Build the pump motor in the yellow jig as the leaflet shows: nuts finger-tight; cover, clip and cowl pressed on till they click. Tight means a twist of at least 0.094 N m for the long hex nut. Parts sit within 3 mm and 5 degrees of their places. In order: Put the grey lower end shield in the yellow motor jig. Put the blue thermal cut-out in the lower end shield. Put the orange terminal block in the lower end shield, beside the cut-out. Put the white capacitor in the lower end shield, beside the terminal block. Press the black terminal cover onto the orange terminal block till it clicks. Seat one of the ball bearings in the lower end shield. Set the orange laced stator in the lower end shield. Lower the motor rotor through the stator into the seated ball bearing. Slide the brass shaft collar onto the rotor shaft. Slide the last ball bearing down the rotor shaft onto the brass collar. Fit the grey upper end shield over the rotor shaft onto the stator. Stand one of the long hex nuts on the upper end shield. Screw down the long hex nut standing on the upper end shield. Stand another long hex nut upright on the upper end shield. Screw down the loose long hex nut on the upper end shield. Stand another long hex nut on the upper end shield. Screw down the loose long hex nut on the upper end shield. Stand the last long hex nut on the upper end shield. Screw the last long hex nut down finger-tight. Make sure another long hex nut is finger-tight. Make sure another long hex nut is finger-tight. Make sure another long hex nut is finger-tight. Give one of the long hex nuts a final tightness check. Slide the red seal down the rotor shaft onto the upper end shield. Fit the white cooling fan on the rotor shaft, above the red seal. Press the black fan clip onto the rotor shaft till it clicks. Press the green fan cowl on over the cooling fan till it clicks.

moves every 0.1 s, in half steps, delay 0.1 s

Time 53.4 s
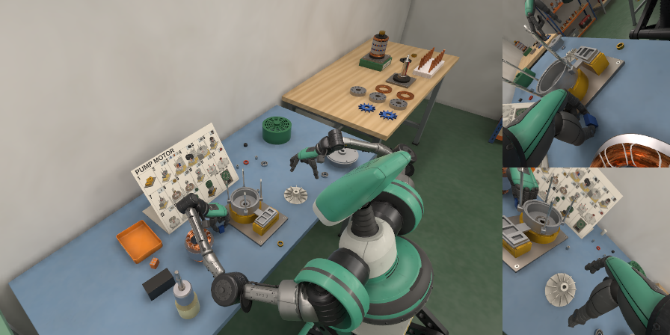C541 R550727498500600500414500551095t515491624i524601626m506602626r490540566l479539560e648713500 L463756451500600500415500447008t515470624i516437625m506457573r490460565l479461559e478730372

Li502514496m500500497r500500497l501499498
Lm500500497l500500498
Lm500500497r500500497l500500498
Lm500500497r500500497l500500498
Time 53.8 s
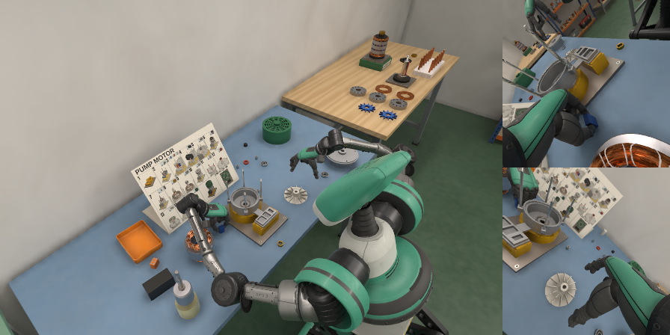C541 R550727498500600500414500551095t515491624i524601626m506602626r490540566l479539560e648713500 L463756451500600500415500447007t515469624i515437626m506457569r490460561l479460555e478730372

hold
R502496500 L502498500m500500497r500499497l500499498
R507486507 L502488500
R515470518 L500478500
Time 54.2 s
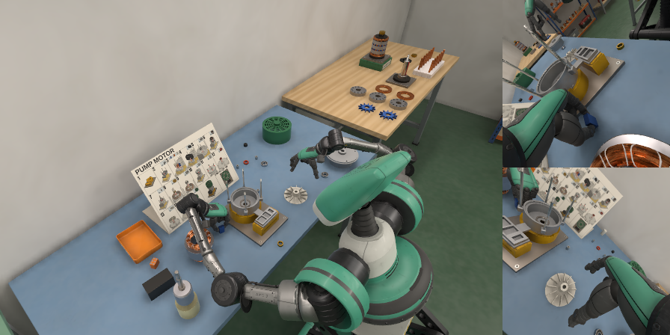C541 R551726498500600500414500551095t515491624i524601626m506602626r490540566l479539560e648713500 L463756451500600500415500447007t515469624i515437626m506457566r490459558l479460553e478730372

R525450528 L500474500m500499498r499499499l500499499
R532436537502500500500 L500478500
R538426545 L500486500
R540422546 Lm500499499r500498499l500499499
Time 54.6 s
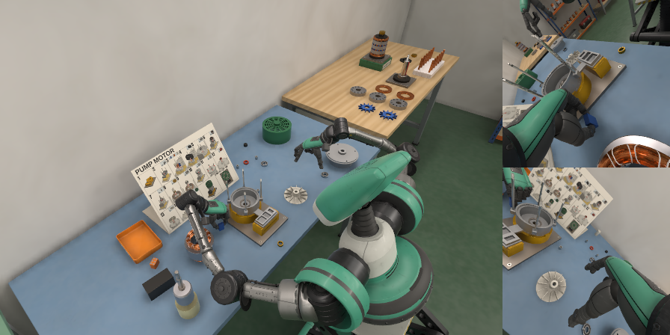C541 R556716504500600500414500551095t515491624i524601626m506602626r490540566l479539560e650711499 L463751451500600500415500447008t515469624i515437626m506456563r490458556l478459552e478729373

R540424544
R534432537
R525448528
R517466519
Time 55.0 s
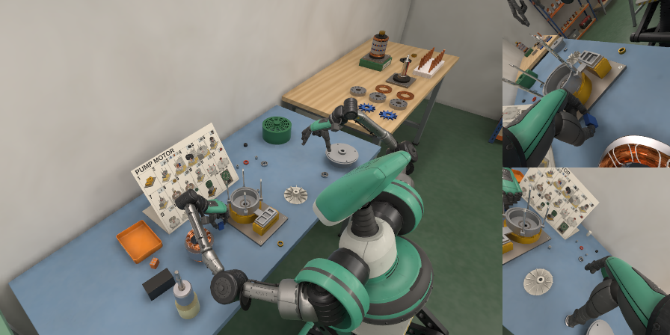C541 R563701513500600500414500551095t515491624i524601626m506602626r490540566l479539560e648709500 L463751451500600500415500447008t515469624i515437626m506455563r490457556l478458551e478728373

R510484511
hold
hold
hold
Le497492496
